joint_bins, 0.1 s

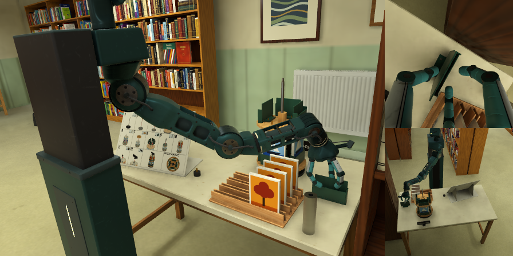R joints 47 50 54 22 -68 125, 524 -460 796, 1 -26 -97, -100 -2 0, 48, tips 0 -32 152, 28 16 152, -28 16 152. Torso joints 546. Base. Camera -429 -679 1333, 71 62 -32, 64 -77 -8

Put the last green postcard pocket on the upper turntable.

128 128 124 129 132 126 71 128 130 127 124 126 127 131 126 127 128 128 128 128
